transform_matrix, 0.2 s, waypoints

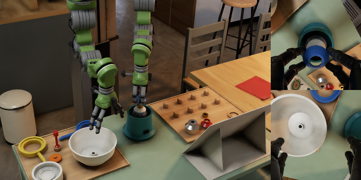R 493 -368 184, 0 0 -100, -14 99 0, 126, tips 18 -74 147, 18 74 147, -18 74 147, -18 -74 147. L 462 -155 196, 0 0 -100, -64 77 0, 43, tips 18 30 146, 18 -29 146, -18 -29 146, -18 29 146. Base. Camera 1540 -1131 1144, -64 56 -53, 65 76 2
right matrix: -0.990 -0.144 0.002 0.493 -0.144 0.990 0.003 -0.368 -0.002 0.003 -1.000 0.184; gripper: 0.126; thumb: 0.018 -0.074 0.147; index: 0.018 0.074 0.147; middle: -0.018 0.074 0.147; ring: -0.018 -0.074 0.147
left matrix: -0.767 -0.642 0.000 0.462 -0.642 0.767 0.000 -0.155 0.000 0.000 -1.000 0.196; gripper: 0.043; thumb: 0.018 0.030 0.146; index: 0.018 -0.029 0.146; middle: -0.018 -0.029 0.146; ring: -0.018 0.029 0.146
base: 0.000 0.000 0.000

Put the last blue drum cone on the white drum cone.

right matrix: -0.990 -0.144 0.002 0.493 -0.144 0.990 0.002 -0.369 -0.002 0.002 -1.000 0.183
left matrix: -0.767 -0.642 0.000 0.461 -0.642 0.767 0.000 -0.155 0.000 0.001 -1.000 0.191; gripper: 0.028; thumb: 0.018 0.026 0.145; index: 0.018 -0.023 0.144; middle: -0.018 -0.023 0.144; ring: -0.018 0.023 0.144
